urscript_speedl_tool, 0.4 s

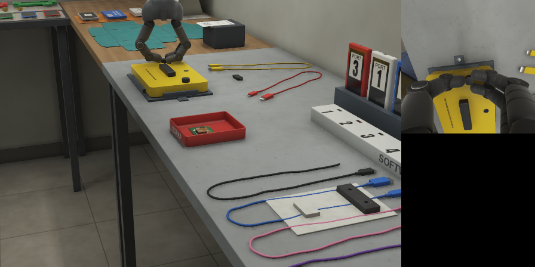R -106 389 1503, -1 100 -1, 99 1 15, 9, tips 0 -17 159, 15 15 160, -15 15 160. Base. Camera 1278, 0 37 93, 100 1 0

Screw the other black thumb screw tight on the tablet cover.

speedl(in_tool([0.003, 0.000, 0.002, 0.01, 0.00, 0.32]), a=5)
rq_move(255)
set_thumb([0.000, 0.016, -0.013])
set_index([0.000, -0.017, -0.010])
set_middle([0.000, -0.016, -0.010])
set_base([0.000, 0.000, 0.000])
